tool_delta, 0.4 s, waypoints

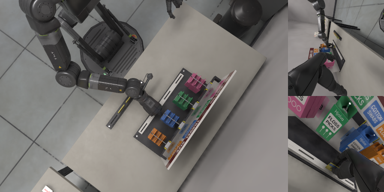R 70 1250 92, 14 97 -21, 77 -24 -59, 0, tips 15 39 124, 24 53 125, 6 54 125, -11 43 56, -22 42 51. L 179 1101 595, 53 75 -40, 60 0 80, 96, tips 15 12 123, 24 -106 124, 7 -107 125, -10 -40 65, -21 -39 59. Base. Camera 1302, 0 99 13, 100 0 0

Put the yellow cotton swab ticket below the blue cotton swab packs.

R497500508501508502500t502514495i498492497m499494497r500500500l501499501 L500500500t500499500i500500500m500500499r500500500l500500500 B500500500
